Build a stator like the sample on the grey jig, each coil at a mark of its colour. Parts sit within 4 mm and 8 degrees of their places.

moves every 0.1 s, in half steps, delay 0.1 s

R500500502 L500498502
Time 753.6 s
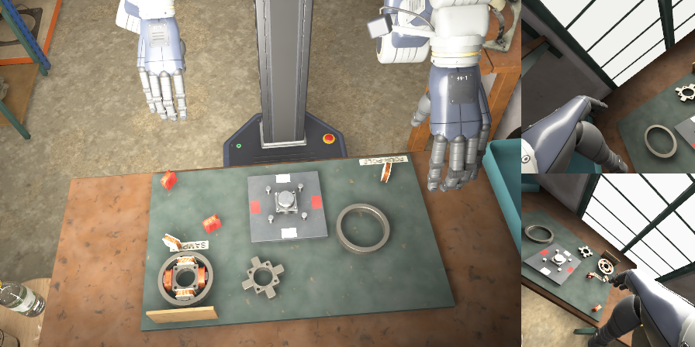C557 R455646391500600500506500400096t515488623i521606624m504606625r487607622l472604602e424653459 L556631342500600500494500600096t515512623i521394624m504394625r487393622l472396602e562641415

Rm500498500
Ri498500500m500481499r500489501l500498501
Ri496500500m500456485r500458494l502476507
Ri495500500m502446462r502437467l506446496
Rm502461457r503451448l507440468
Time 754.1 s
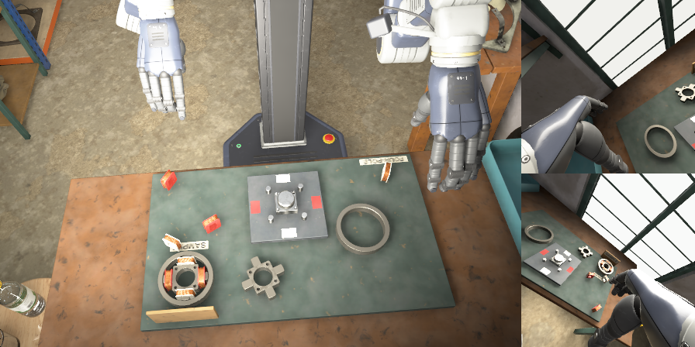C557 R455646391500600500506500400085t515488623i518605624m504571616r487575619l473588608e424653459 L556631342500600500494500600096t515512623i521394624m504394625r487393622l472396602e562640415

R502498502i498500500m502484470r502479458l505463455
Rl501490466
Rm500499494 L502500502
Rm500500496r500500498l500502495
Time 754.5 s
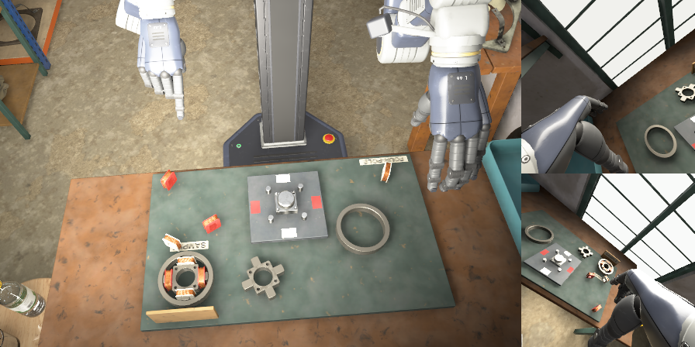C557 R455646391500600500506500400072t515488623i515605624m506544578r490540571l478538564e423653459 L556631342500600500494500600096t515512623i521394624m504394625r487393622l472396602e562640415

R502502498m500500497r500500498l500501497
R506508490500498500500r500500498l501500498
R516516474500496500500r500500498
R525524456500494500500r500500498
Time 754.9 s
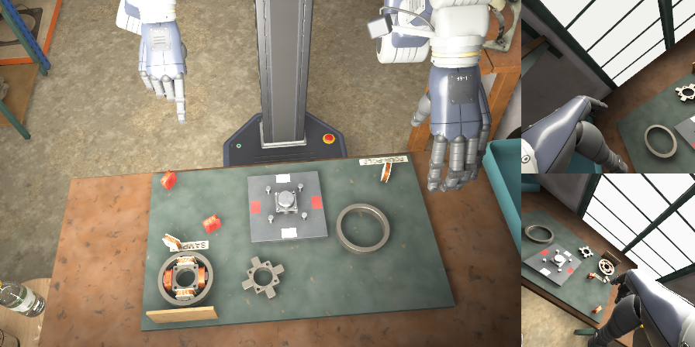C557 R456647389500600500507500400072t515488623i515606624m506544574r490539568l479539560e424653458 L556631342500600500494500600096t515512623i521394624m504394625r487393622l472396602e562640415

R531536439500490500500
R539544425498488500500r500501499
R543546419498488500500e493488452
R543546419498488500500e491484446
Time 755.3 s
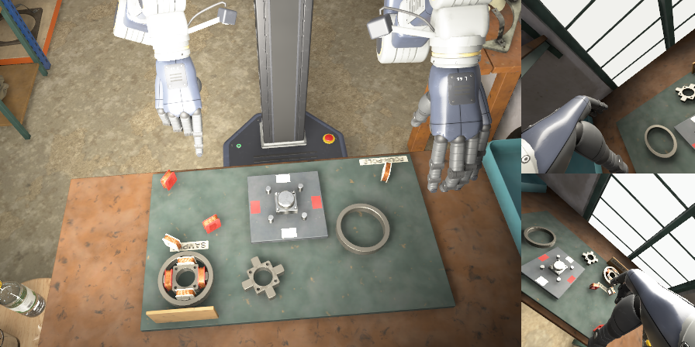C557 R463656374500600501514501401072t515488623i515606624m506544574r490540567l479539560e423652451 L556632342500600500494500600096t515512623i521394624m504394625r487393622l472396602e562640415

R541546419498488500500e495484444
R543548417498488498500e501484440
R543548417498488498500e505480438
R541548417496488500500e511478438
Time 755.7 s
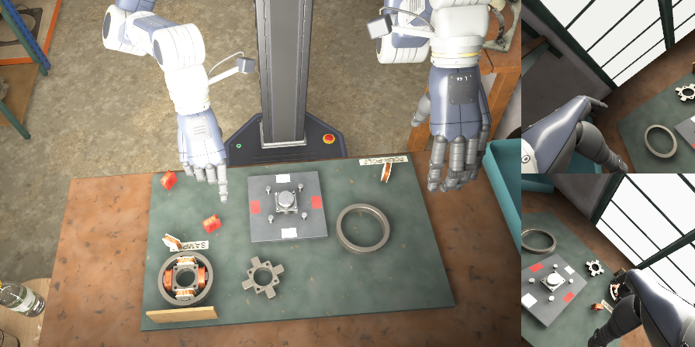C557 R473667355500600501524501403072t515488623i515606624m506544574r490540567l479539560e422648438 L556632342500600500494500600096t515512623i521394624m504394625r487393622l472396602e562641415

R541546417496488500500e517476436
R543546417498488498500e521474434
R543546417498490498500e529472432
R541546417496490500500e537470433
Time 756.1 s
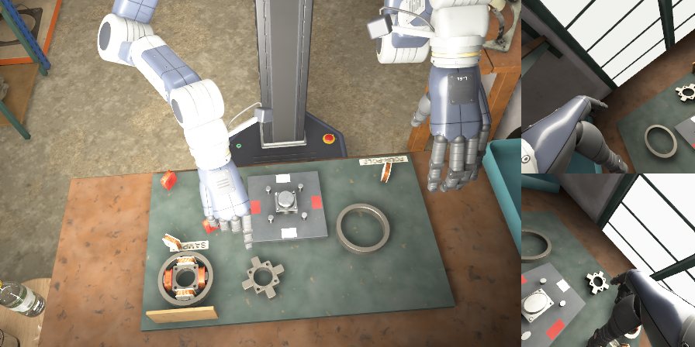C557 R482678336500600501533501406072t515488623i515606624m506544574r490540567l479539560e425642423 L556632342500600500494500600096t515512623i521394624m504394625r487393622l472396602e562641415

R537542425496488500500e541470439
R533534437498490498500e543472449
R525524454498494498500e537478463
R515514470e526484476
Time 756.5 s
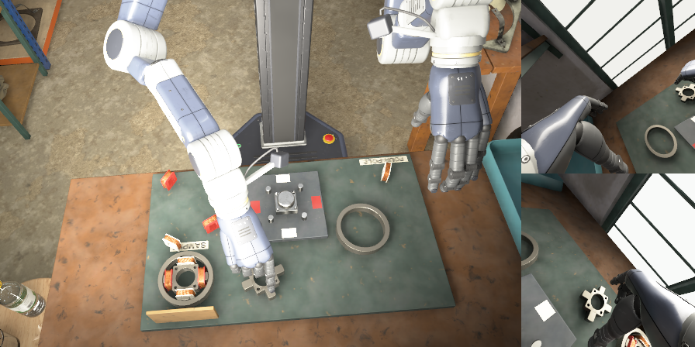C557 R490687320500600501540501408072t515488623i515606624m506544574r490540567l479539560e434635409 L556632342500600500494500600096t515512623i521394624m504394625r487393622l472396602e562641415

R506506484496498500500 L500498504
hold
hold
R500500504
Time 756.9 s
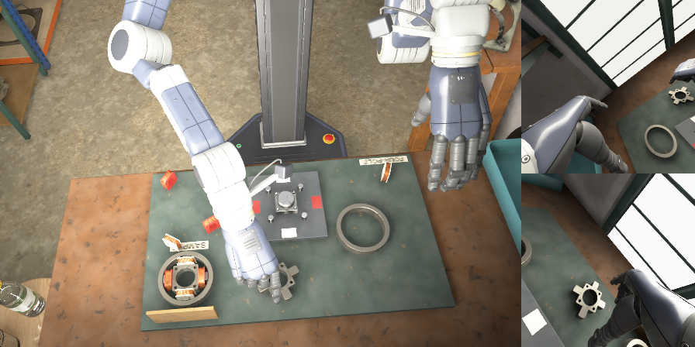C557 R491689317500600500541500409072t515488623i515606624m506544574r490540567l479539560e437633406 L556631342500600500494500600096t515512623i521394624m504394625r487393622l472396602e562640415

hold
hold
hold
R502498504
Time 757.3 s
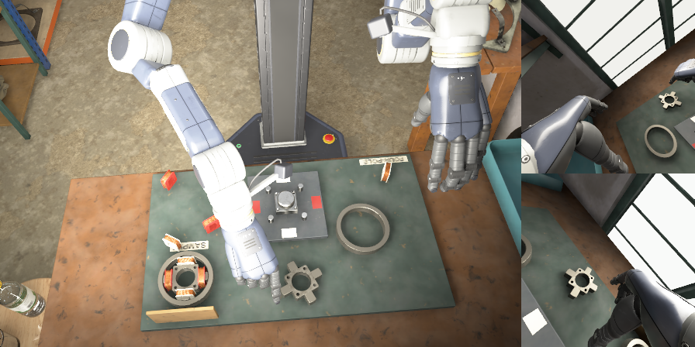C557 R491689317500600500541500409072t515488623i515606624m506544574r490540567l479539560e437633406 L556631342500600500494500600096t515512623i521394624m504394625r487393622l472396602e562640415

hold
R500498504
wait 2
R508496502
R516494500500498500500
R530494499
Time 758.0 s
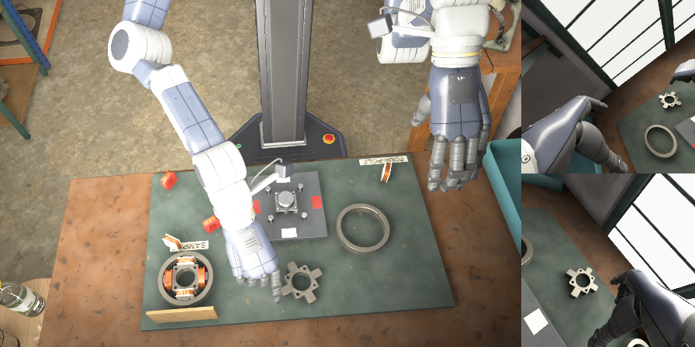C557 R492689317500600500541500409072t515488623i515606624m506544574r490540567l479539560e437634406 L556631342500600500494500600096t515512623i521394624m504394625r487393622l472396602e562640415

R544496495500496500500
R554500493500496500500
R558504493500496500500
R550516497500496500500
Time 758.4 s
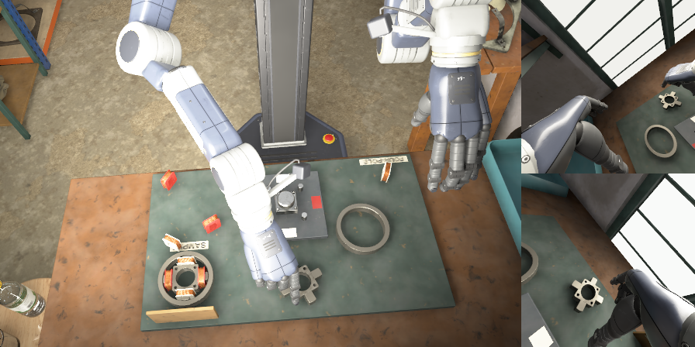C557 R501688315500600500544500410072t515488623i515606624m506544574r490540567l479539560e443631402 L556631342500600500494500600096t515512623i521394624m504394625r487393622l472396602e562640415

R536528499
R520538500
R506542502t500504501i500496501
R500532502500498498500t500512501i500489501
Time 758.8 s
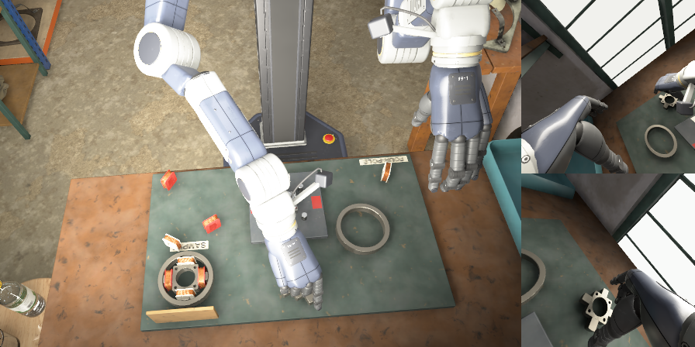C557 R509695314499600501545501411072t515488623i515606624m506544574r490540567l479539560e452630400 L556631342500600500494500600096t515512623i521394624m504394625r487393622l472396602e562640415

R500518502i500488501
R500508504498500500500t500513500i500488500
R500502504t500507502i500494502r500500499l500500499
Rt501520502i501480502m500500497r500500497l500500498
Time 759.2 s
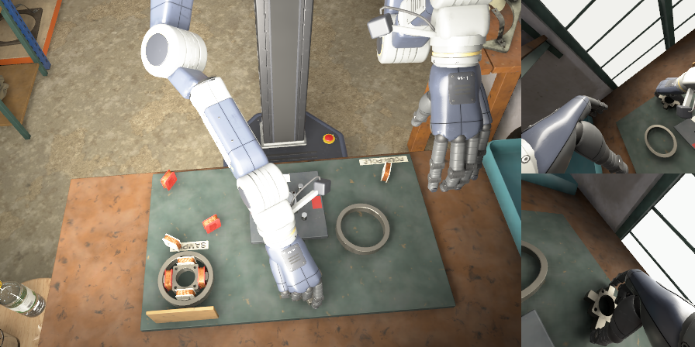C557 R510700314500600500546500411058t515497624i515596625m506544574r490540567l479539560e454631401 L556631342500600500494500600096t515512623i521394624m504394625r487393622l472396602e562640415

Rt502533501i502466500l501500497
Rt502537499i502464498m500500497r500500497
Rt501538498i502464497m500500497r500500497l501501497
Rm500500497r500500497
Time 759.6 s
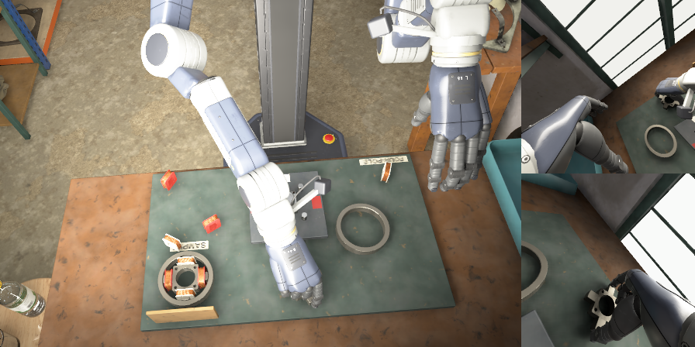C557 R510700314500600500546500411057t515497625i515594626m506544571r490540564l479539557e454631401 L556631342500600500494500600096t515512623i521394624m504394625r487393622l472396602e562640415

Rm500500497r500500497l500500498
R498500504t502538498m500500497r500500497l500500498
R498492512500502500500
R496480524500506500500m500500497r500501497l500501498e472506506
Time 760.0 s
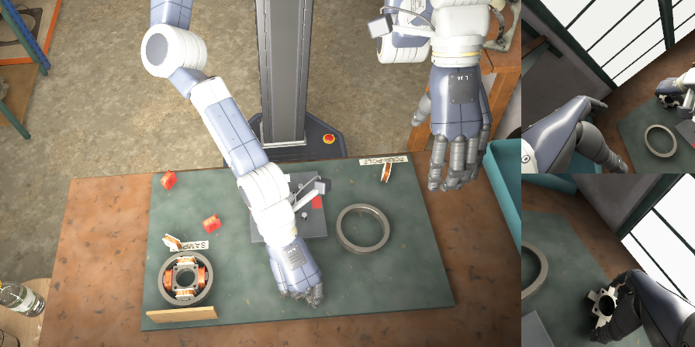C557 R510700314500600500546500411056t515498625i515594626m506544567r490540560l479539554e454631401 L556631342500600500494500600096t515512623i521394624m504394625r487393622l472396602e562640415

R493456546500512500500
R491438566500518500500m500500497l500501498
R489438584500524500500
R486450596500526500500m500501498r500501499l500501499
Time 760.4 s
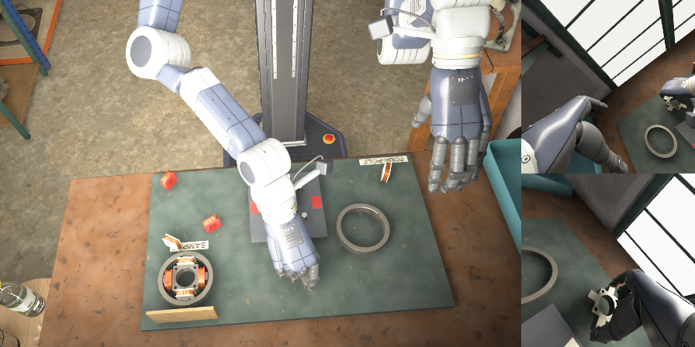C557 R508692323500600500538500407056t515498625i515594626m506544564r490541557l479541552e444636406 L556632342500600500494500600096t515512623i521394624m504394625r487393622l472396602e562641415

R486470600500528500500
R486486598502528502500e487540556
R488492588502524502500t501537498r499502499e493532548
R491496572502520500500e499528544
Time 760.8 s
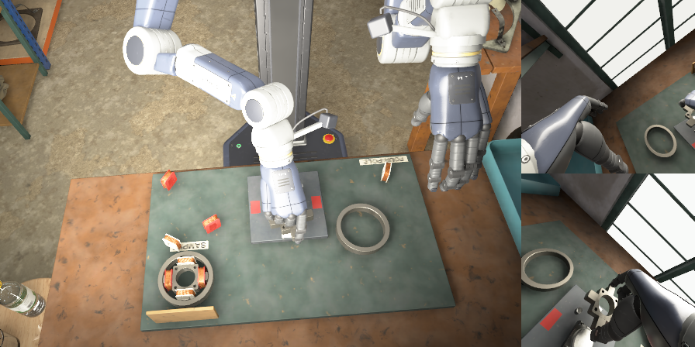C557 R505685345500600499518499402056t515498625i515594626m506545562r490542556l478541551e438646419 L556631342500600500494500600096t515512623i521394624m504394625r487393622l472396602e562641415

R493498552502514500500e503520532
R495500532500508502500e504510518
R498506516500504502500
R498510506
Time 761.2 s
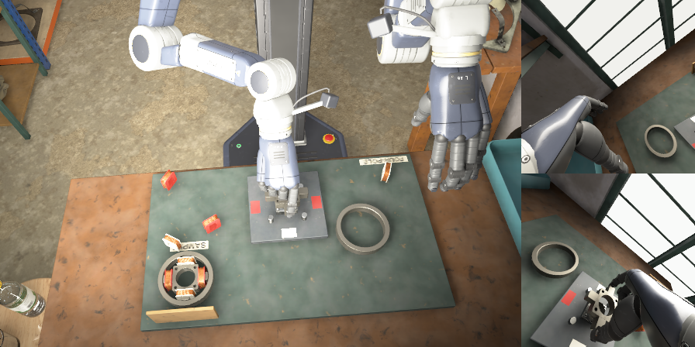C557 R504685356501600499506499400056t515498625i515594626m506545562r490543556l478542551e438651428 L556631342500600500494500600096t515512623i521394624m504394625r487393622l472396602e562640415

R500506502
hold
hold
hold
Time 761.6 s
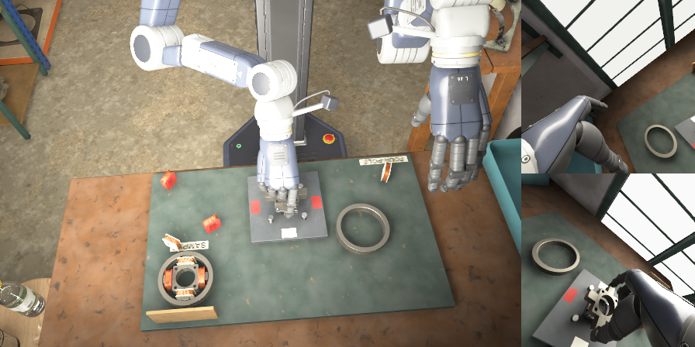C557 R504687357500600500506500400056t515498625i515594626m506545562r490543556l478542551e439651429 L556631342500600500494500600096t515512623i521394624m504394625r487393622l472396602e562640415

R500498502
R500502502500500502500
R500506502
R500506502498500502500
R500506502
